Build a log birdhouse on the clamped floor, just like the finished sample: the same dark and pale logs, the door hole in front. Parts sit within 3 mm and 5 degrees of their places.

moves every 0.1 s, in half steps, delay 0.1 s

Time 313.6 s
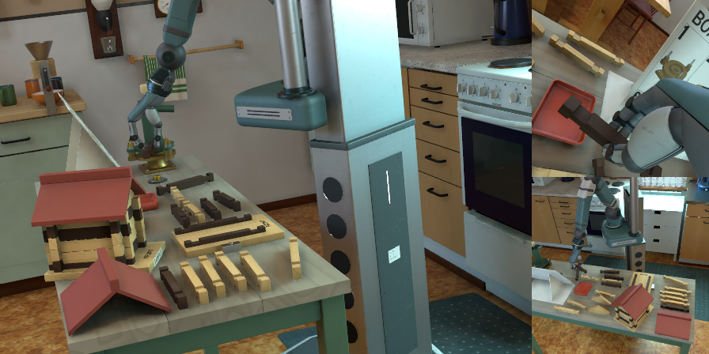C514 R415599769515599498402515512012t515534624i524561625m507561625e484466769

R500504513 B494499499
B484499502
B472499499
B461500495
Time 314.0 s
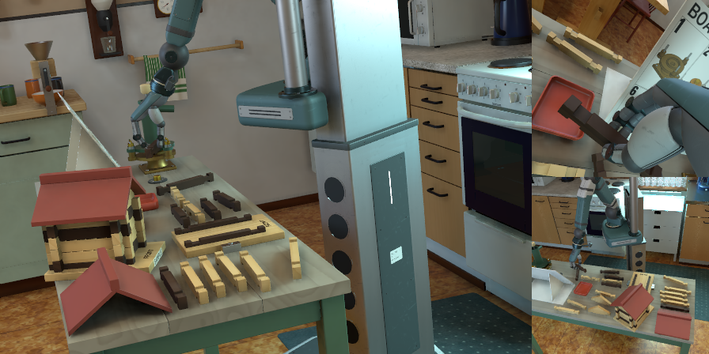C514 R418599764515599498402515511012t515534624i524561625m507561625e488466764

Rt502508498m499495498 B451500494
B443500498
B437500498
B433500496
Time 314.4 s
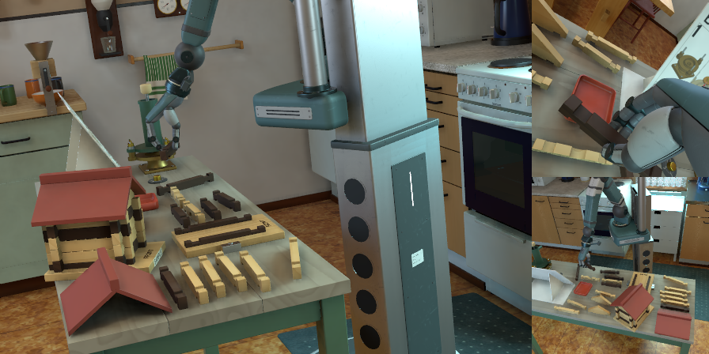C514 R432600751516599497402516511012t516534624i524561625m506561625e505465748

B433500497
B434500496
B438500497
B442501497
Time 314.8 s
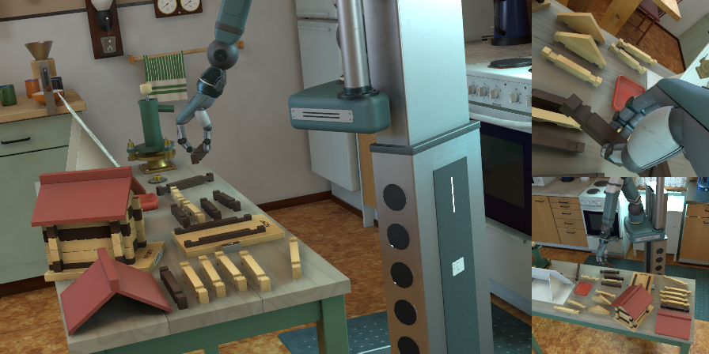C514 R453599731515599497402515511012t516534624i524561625m506561625e525465728

Rt500509497i500496499 B451501497
B460501498
B471501500
B482501500
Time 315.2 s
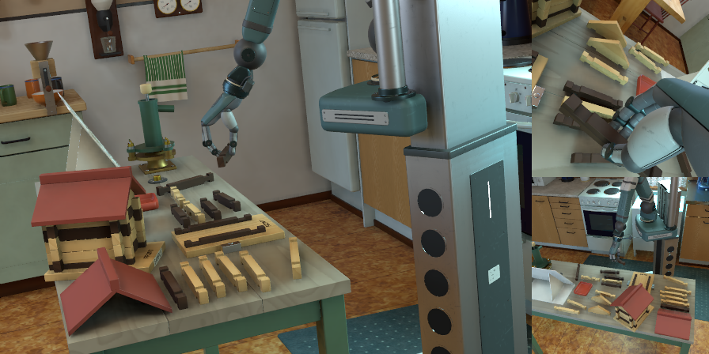C514 R467599717515599497402515512012t516534624i524561625m506561625e537465715

hold
hold
hold
hold
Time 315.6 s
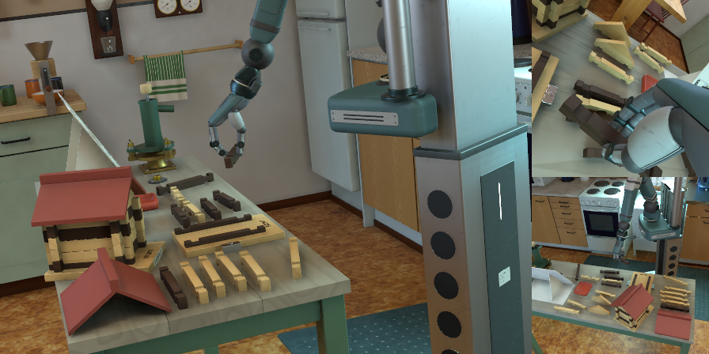C514 R469599716515599497402515512012t516534624i524561625m506561625e538465714

hold
hold
hold
R487510487498492501500 B500500500
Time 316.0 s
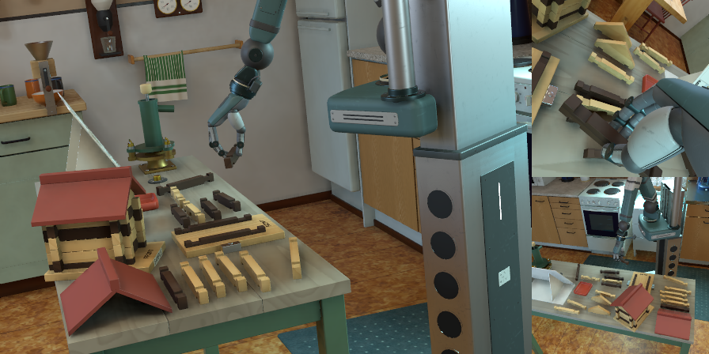C514 R469599715515599497402515512012t516534624i524561625m506561625e538465714

R468518462500484503500
R451528434500478503500
R443534413500474503500
R444536399500472503500
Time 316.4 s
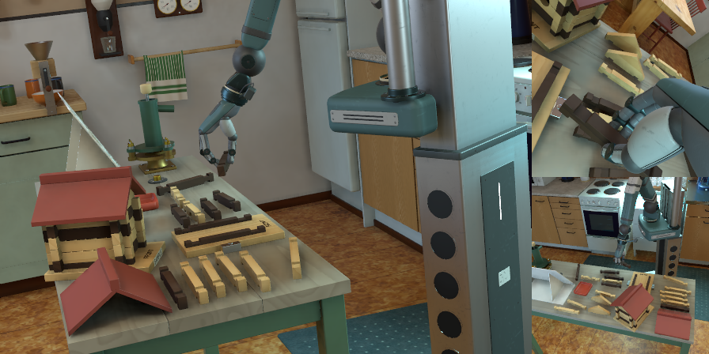C514 R460604704514599500401514500012t516534624i524561625m506561625e529471709

R450534390500472503500
R456534385500474503500
R464536381500474503500
R473540387499476506500
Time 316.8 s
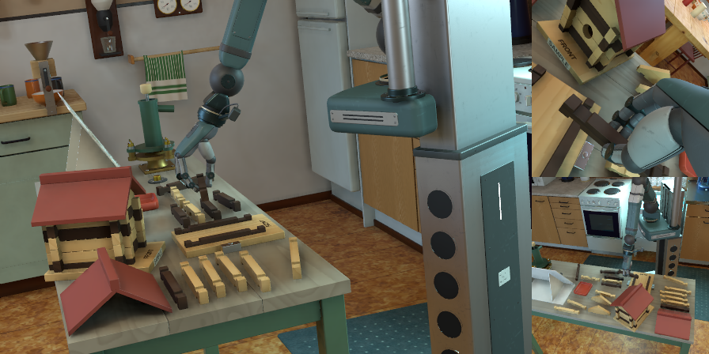C514 R449611682513599503403514481012t516534624i524561625m506561625e519480698

R480544399499480506500t499508498i499495499
R490544429500486503500
R498540458
R504524479
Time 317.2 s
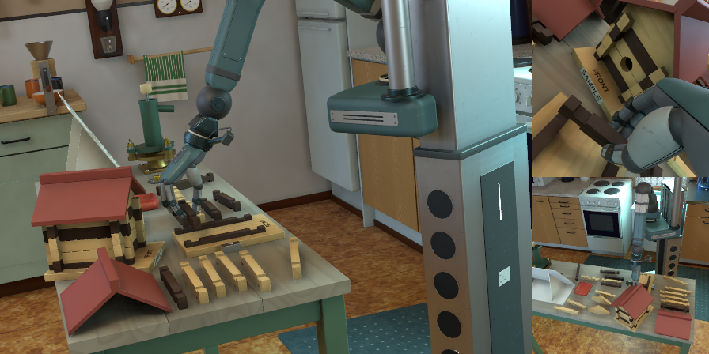C514 R444620665511599505406512468012t515533624i524560625m506561625e513488690

R505510491
R505500496500500503500
R505500496
hold
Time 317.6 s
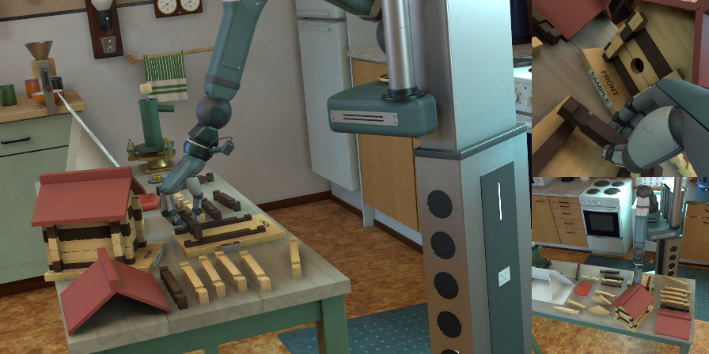C514 R444622664510599504406511468012t515533624i524560625m506561625e512489689

hold
hold
R503502498497504500500
R503506498494508499500
R504510499
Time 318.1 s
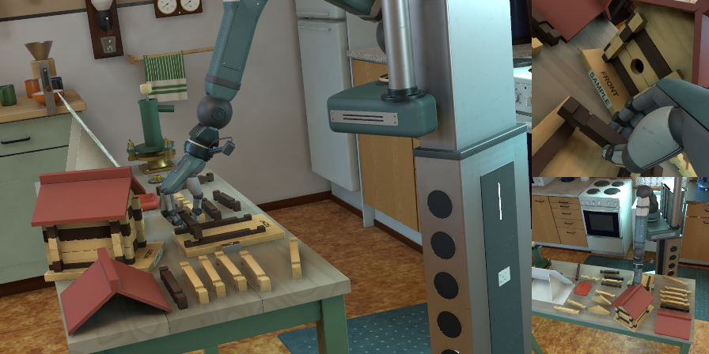C514 R444622663511599503405511470012t515533624i524560625m506561625e512490689

R506510498
R505510496500502500500t501509497
R503510498
R503512498
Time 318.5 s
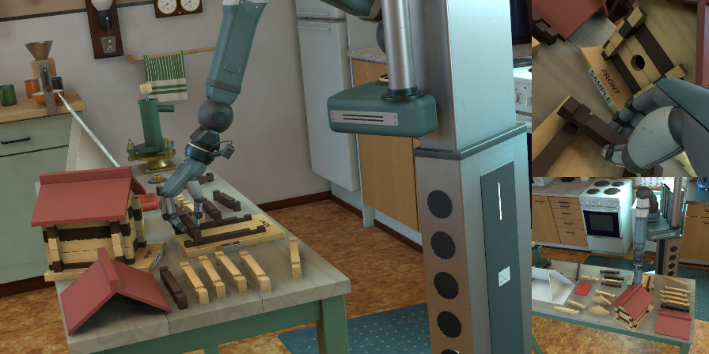C514 R445625663511599501405511472012t515534624i524560625m506561625e511491689

R503512498
R504510499
R504508499t501506499i500497499m500497499
Rt500502500i500499500m500499500
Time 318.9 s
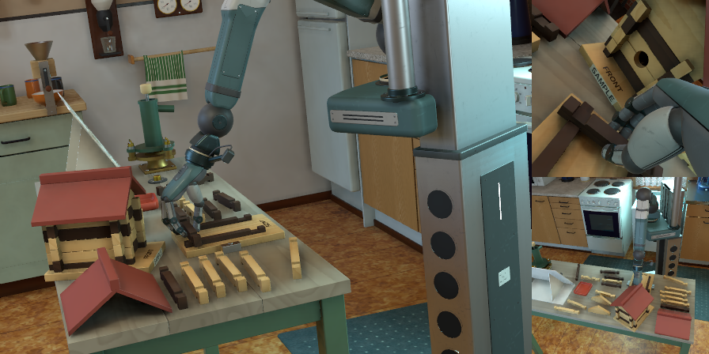C514 R444627663511599501405511472012t515534624i524560625m506561625e510493689

Rt500499500i500501500m500501500
Rt500497500i500503500m500503500
Rt500495500i500505500m500505500
Rt500495500i500506500m500505500
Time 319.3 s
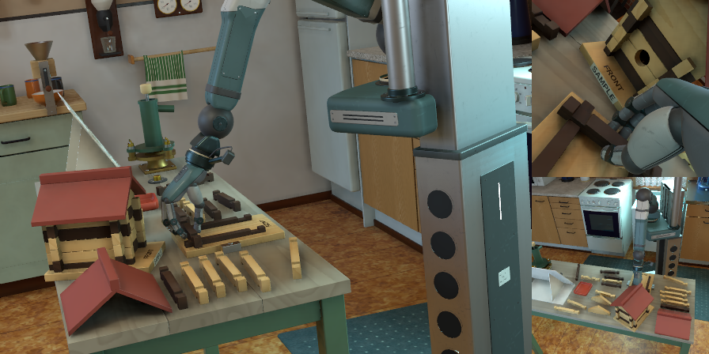C514 R444627663511599501405511472017t515531624i524562626m506563625e510493689

hold
hold
hold
hold
hold
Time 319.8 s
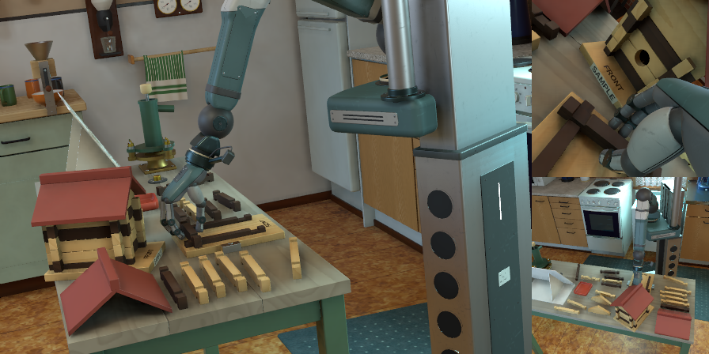C514 R444627663511599501405511472026t515527624i524568626m506567625e510493689

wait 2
R503476500
R500452510503500500500
R489448541507498499500
R478460576512496499500
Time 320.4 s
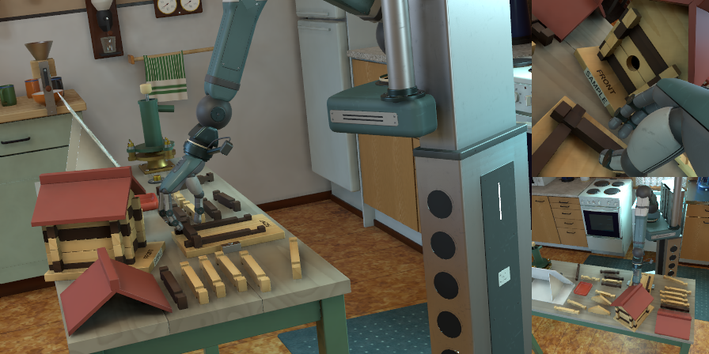C514 R443620667511599504405512471026t515527624i524568626m506567625e513488692

R470480605516496498500
R472496623518496497500
R477504630516494495500
R485508623516494495500
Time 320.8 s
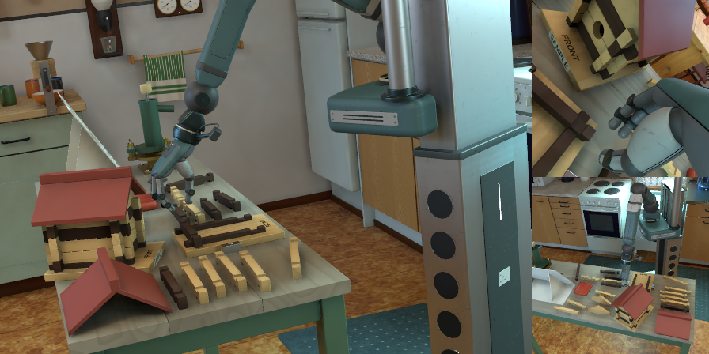C514 R437617691514598516406518470026t515527624i524568626m506567625e511487702

R492514600512496496500
R498520572508498497500
R499514541
hold
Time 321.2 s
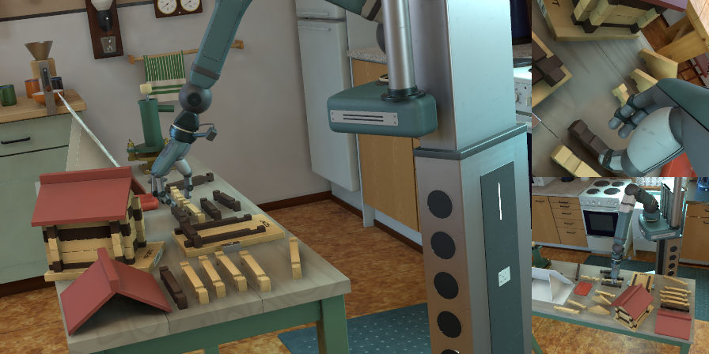C514 R435620706516596522407522469026t515527624i524568626m506567625e509490709

R505500509
hold
hold
hold
R502526506500498500500t501503500i500498500
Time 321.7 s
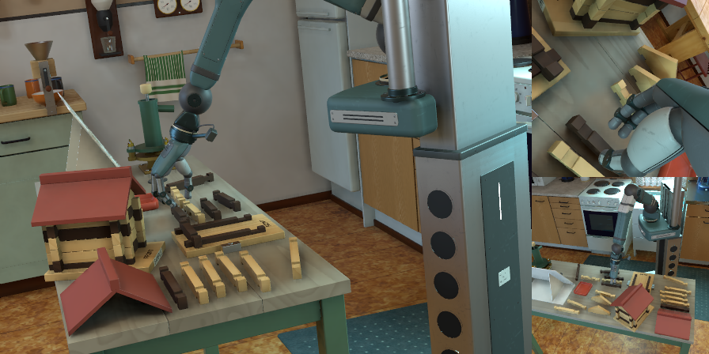C514 R435620706516596522407522470026t515527624i524568626m506567625e509489709

R502550509t501507499i499496499m500498499
R500548513t500502500i500498500m500499500
R499528518t500504499i500497499m500498500
R498514524501500502500t500499500i500501500m500501500
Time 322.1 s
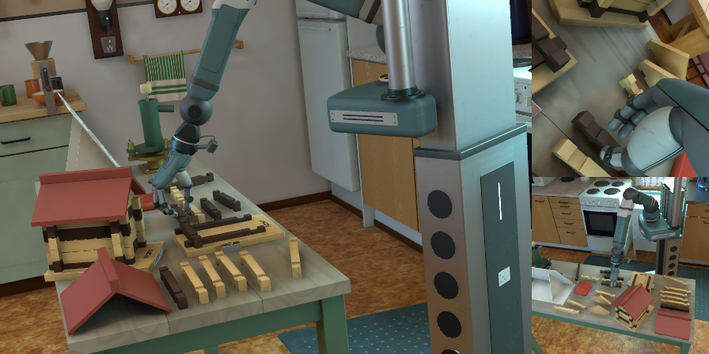C514 R435629707516596523408523469020t515531624i524565625m506566625e504496710

R496510528t500498500i500500501m500499500
R496510528t500497501i500501501
R496508528500500500500t500503501i500495500m500496501
Ri500493499
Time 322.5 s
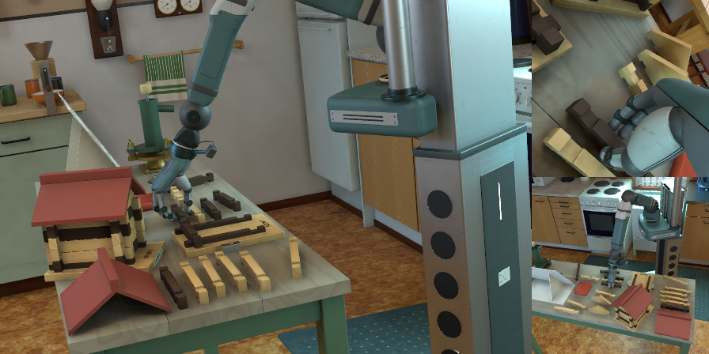C514 R433631712516596524407523470021t515529624i524565626m506565625e503498712

Rt500505500m500496500
Rt500501500i500499500m500495500
R503500508m500495500
Rt500504499i499498500m500499500
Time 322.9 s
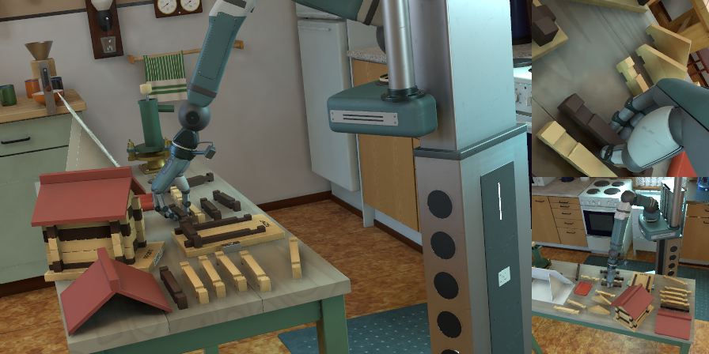C514 R433631713516596524407523470014t515531625i524561626m506561626e503498712

Rt501510497i499496499m500499498
Rt501513496i499495498m500497497
Rt501512496i499495498
Rt501511497i499494498m500495498
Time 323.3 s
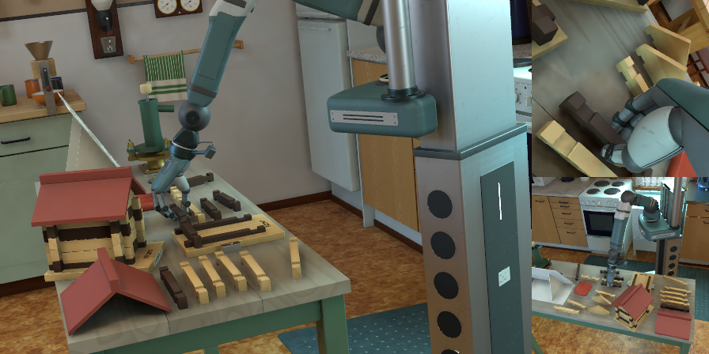C514 R433631713516596524407523470012t515534624i524561625m506561625e503498712

hold
hold
Rt501510497
R504496505
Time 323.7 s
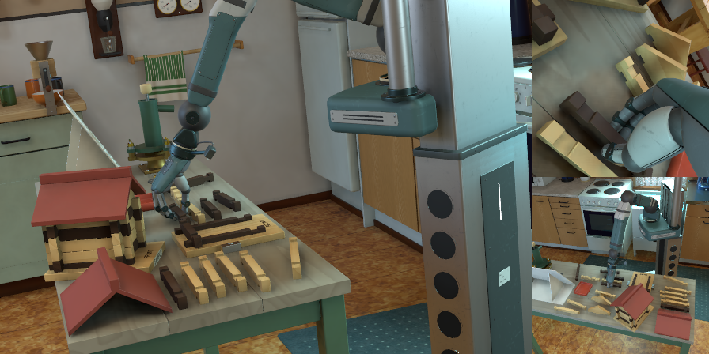C514 R433631713516596524407523470012t515534624i524561625m506561625e503498712

R507478502498500501500
R512456499498500504500
R526434488498500507500
R538424478496500511500
